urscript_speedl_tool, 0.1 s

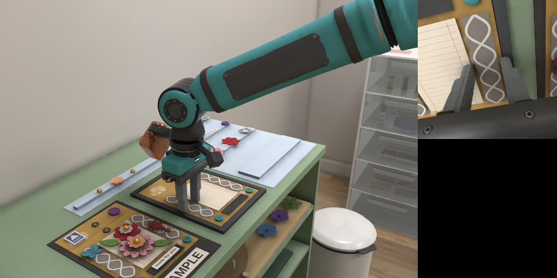R -52 480 723, 0 100 0, -56 0 -83, 34. Camera 494, -1 42 91, 100 2 0

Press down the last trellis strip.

speedl(in_tool([0.000, 0.000, 0.000, 0.00, 0.00, 0.00]), a=5)
rq_move(176)
